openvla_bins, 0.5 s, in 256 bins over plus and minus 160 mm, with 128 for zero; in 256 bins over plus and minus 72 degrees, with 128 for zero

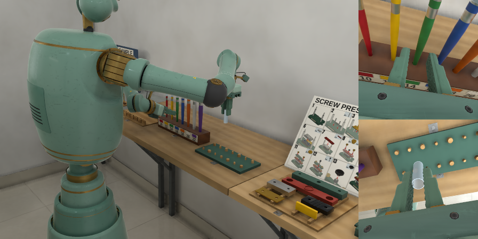R 193 -32 1504, 0 94 33, 62 26 -73, 16. L -38 -35 1744, 72 17 67, 62 27 -74, 26. Base. Camera 647, 1 -94 -33

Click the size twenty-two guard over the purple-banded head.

81 34 157 128 128 128 1 128 128 128 128 128 128 60 128 128 128
